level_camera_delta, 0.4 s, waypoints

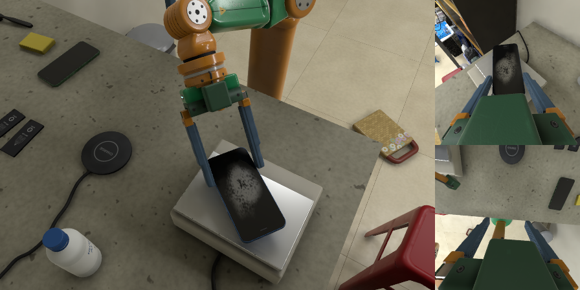R -127 347 535, 0 100 0, -86 0 51, 80. L 15 451 245, 28 70 -66, -92 0 -38, 70. Camera 572, -2 84 54, 100 2 0

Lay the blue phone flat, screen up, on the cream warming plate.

R500500500 L500500499499499499490
